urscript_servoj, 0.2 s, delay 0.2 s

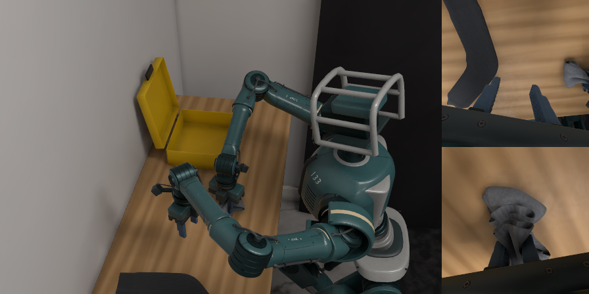R joints 110 15 -114 105 -76 68 13, 399 -22 16, 2 -1 -100, -94 35 -2, 17. L joints 123 39 -111 94 -65 90 -151, 474 192 167, 0 0 -100, -36 -93 0, 50. Torso joints 263. Base. Camera 183 1123 1355, 14 -73 -67, -99 -17 -3
servoj([1.9151, 0.2686, -1.9980, 1.8263, -1.3306, 1.1881, 0.2317]) # right
rq_move(215) # right
servoj([2.1387, 0.6808, -1.9315, 1.6322, -1.1379, 1.5649, -2.6356]) # left
rq_move(139) # left
set_torso([0.263])
set_base([0.000, 0.000, 0.0000])

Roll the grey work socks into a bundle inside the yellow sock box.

servoj([1.9440, 0.2728, -1.9976, 1.8202, -1.2819, 1.1958, 0.1862]) # right
rq_move(234) # right
servoj([2.1403, 0.6812, -1.9308, 1.6321, -1.1369, 1.5666, -2.6358]) # left
set_base([0.000, 0.000, 0.0001])
